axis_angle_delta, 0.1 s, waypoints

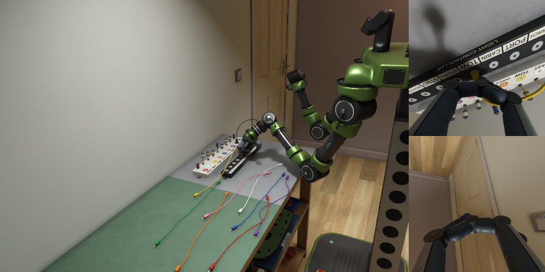R 537 -508 1072, 57 -63 -53, 78 62 9, 0, tips 0 -17 145, 12 -21 97, -12 20 147. L 628 69 856, 46 0 -89, 45 86 23, 0, tips 0 9 146, 12 21 98, -12 -7 145. Base. Camera -52 1500 1624, 50 -78 -39, -85 -51 -7

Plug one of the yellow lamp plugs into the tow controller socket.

right position: 0.2 0.1 0.0; rotation: -0.38 0.69 0.61 0.7; thumb: 0.0 0.0 0.0; index: 0.0 0.0 0.0; middle: 0.0 0.0 -0.1
left position: 0.0 0.0 -0.1; rotation: 0.09 0.99 -0.14 1.6; gripper: 0.0; thumb: 0.0 -1.1 -0.3; index: 0.0 0.0 0.0; middle: 0.0 1.7 -0.9
base: 0.0 0.0 0.0
